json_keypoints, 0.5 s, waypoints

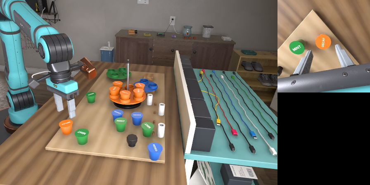R 568 -535 102, 1 1 -100, -82 57 0, 59. Camera 820 -1137 492, 0 89 -45, 100 2 4
{"arm": {"points": [567.0, -535.7, 222.0, 600.0, -557.6, 102.2, 535.7, -512.5, 101.9]}}

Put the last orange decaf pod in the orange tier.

{"arm": {"points": [563.1, -540.6, 174.0, 595.6, -563.4, 54.1, 531.3, -518.3, 53.9]}}
